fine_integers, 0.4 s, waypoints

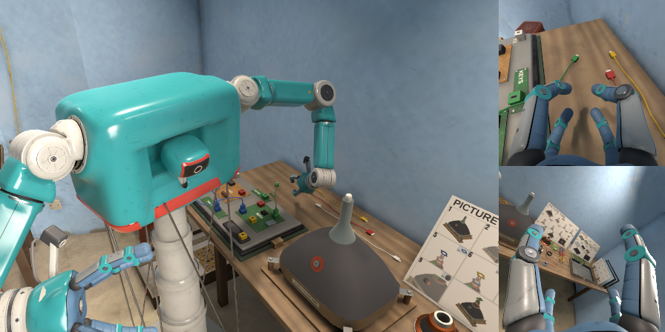R 439 -319 454, 53 84 -7, 85 -53 1, 126, tips 0 -73 123, 72 0 123, 0 72 123, -72 0 123. L 96 552 86, -70 38 -60, 2 85 52, 41, tips 0 27 123, 28 0 124, 0 -28 123, -27 0 123. Base. Camera 742 -454 801, -59 65 -47, 74 67 0
43883,-31867,45381,-16740,-9318,-15642,12610,0,-7257,12321,7238,0,12328,0,7237,12328,-7238,0,12328,9621,55237,8577,2442,-22834,-6504,4122,0,2694,12296,2787,0,12353,0,-2769,12297,-2738,0,12342,0,0,0

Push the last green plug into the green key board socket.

43892,-31872,45403,-16741,-9319,-15643,12610,0,-7253,12323,7235,0,12329,0,7235,12329,-7235,0,12329,5563,58011,8579,-2843,-22097,-5085,4110,0,2680,12340,2825,0,12362,0,-2780,12292,-2727,0,12347,0,1,4
